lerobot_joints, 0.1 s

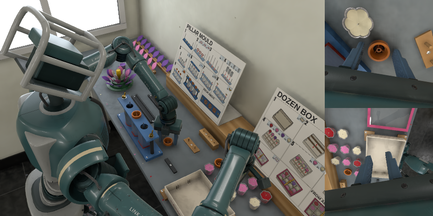R joints 120 75 -107 107 -79 100 -78, 399 -384 230, -1 0 -100, -94 -34 1, 28. L joints 98 17 -120 98 -86 62 -57, 424 46 21, 0 0 -100, 71 -71 0, 58. Torso joints 364. Base. Camera -9 -725 992, 35 66 -66, 88 -48 -1
{"right_j1.pos": 120.3, "right_j2.pos": 74.7, "right_j3.pos": -107.0, "right_j4.pos": 107.0, "right_j5.pos": -79.0, "right_j6.pos": 99.9, "right_j7.pos": -77.7, "right_grip.pos": 25, "left_j1.pos": 97.6, "left_j2.pos": 16.8, "left_j3.pos": -119.9, "left_j4.pos": 98.1, "left_j5.pos": -86.0, "left_j6.pos": 61.6, "left_j7.pos": -56.6, "left_grip.pos": 53, "t1.pos": 364.4, "forward.pos": 0.0, "left.pos": 0.0, "turn_left.pos": 0.0}

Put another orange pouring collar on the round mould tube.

{"right_j1.pos": 120.3, "right_j2.pos": 74.7, "right_j3.pos": -107.0, "right_j4.pos": 106.9, "right_j5.pos": -79.0, "right_j6.pos": 99.9, "right_j7.pos": -77.7, "right_grip.pos": 25, "left_j1.pos": 97.6, "left_j2.pos": 16.8, "left_j3.pos": -119.9, "left_j4.pos": 98.1, "left_j5.pos": -86.0, "left_j6.pos": 61.6, "left_j7.pos": -56.5, "left_grip.pos": 18, "t1.pos": 364.4, "forward.pos": 0.0, "left.pos": -0.1, "turn_left.pos": 0.0}
